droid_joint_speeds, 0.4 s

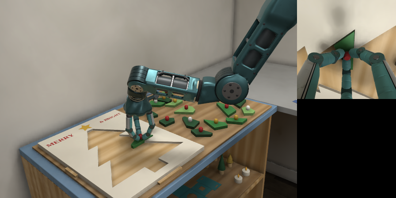R joints -40 21 81 -36 -84 -117, 465 237 44, 1 -1 -100, -90 43 -1, 10, tips 0 -13 152, 13 7 152, -11 6 152. Torso joints 727. Base. Camera -279 785 566, 72 -58 -39, -64 -76 -6

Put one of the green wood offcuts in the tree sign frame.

[0.00, 0.00, 0.00, 0.00, 0.00, 0.00, 0.88, -0.003, -0.044, 0.016, 0.049, 0.036, 0.024, -0.048, 0.027, 0.023, 0.000, 0.000, 0.000, 0.000]
